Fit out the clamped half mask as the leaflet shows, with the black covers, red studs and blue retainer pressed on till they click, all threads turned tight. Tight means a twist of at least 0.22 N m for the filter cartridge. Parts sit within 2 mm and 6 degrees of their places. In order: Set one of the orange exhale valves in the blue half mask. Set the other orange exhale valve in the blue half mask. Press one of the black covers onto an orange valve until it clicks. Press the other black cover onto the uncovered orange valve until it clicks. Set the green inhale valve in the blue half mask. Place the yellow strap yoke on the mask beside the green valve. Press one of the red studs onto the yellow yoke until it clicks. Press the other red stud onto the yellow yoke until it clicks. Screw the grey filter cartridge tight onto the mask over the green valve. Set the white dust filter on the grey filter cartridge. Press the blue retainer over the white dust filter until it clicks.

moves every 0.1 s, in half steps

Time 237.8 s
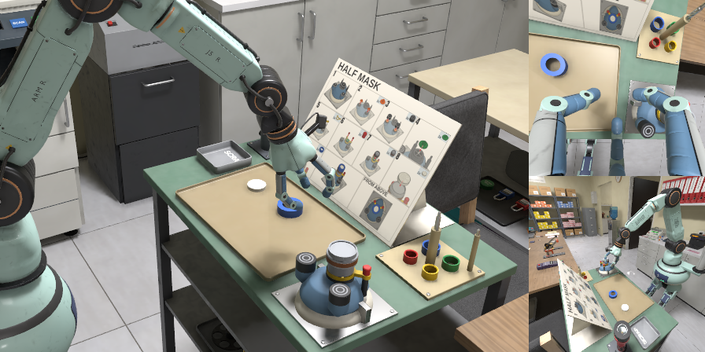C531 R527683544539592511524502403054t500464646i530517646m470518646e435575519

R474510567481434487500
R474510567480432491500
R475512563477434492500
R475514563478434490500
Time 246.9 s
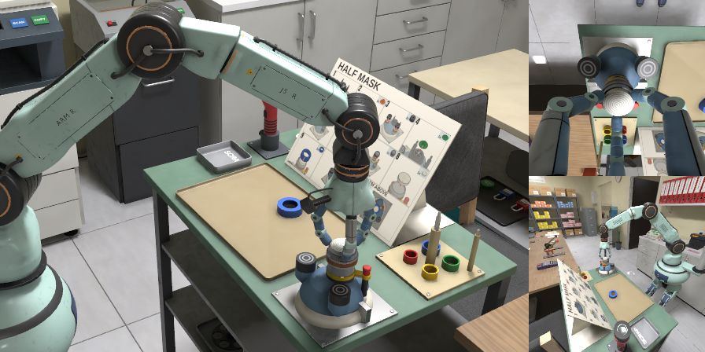C531 R542686506501600502496499600045t500471646i528516647m474515647e461593508

Rt500493500i505503500m494504500
Ri503502500m495503500
Ri501501500
Ri499500500
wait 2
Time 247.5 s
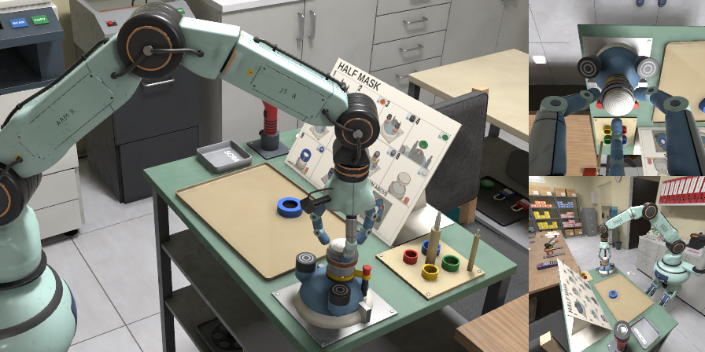C531 R542686506501600502496499600056t500465646i531518647m469518647e461593508

R500486500t500493500i506503500m494503500
R499470504501500498500
R492464523501500485500i505503500
R486468544501500473500
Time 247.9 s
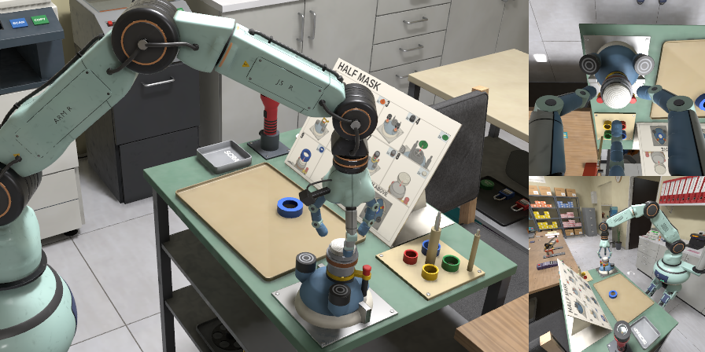C531 R541681508505600502496498600067t500458646i536520647m464520647e457589509

R480480563503500467500
R476492574506500466500
R475502582508500467500
R472508590509500469500
